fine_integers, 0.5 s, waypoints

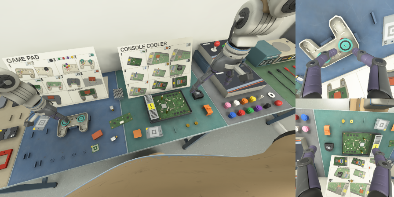R 307 -326 270, 0 0 -100, 0 100 0, 126, tips 0 -74 146, 0 74 147. L 432 353 60, 1 0 -100, 50 87 0, 34, tips 0 25 146, 0 -25 147. Base. Camera 85 -18 627, 53 -14 -84, -25 -97 0
30705,-32559,26981,-11,-31399,-16,12610,0,-7438,14612,0,7363,14674,43154,35279,6014,8061,30303,-4,3421,0,2549,14584,0,-2532,14659,0,0,0

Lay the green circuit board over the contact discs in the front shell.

30723,-32500,26986,-11,-31400,-9,12610,0,-7436,14613,0,7360,14675,42417,32664,6449,7603,30460,-35,3154,0,2354,14533,0,-2182,14559,-5,6,5
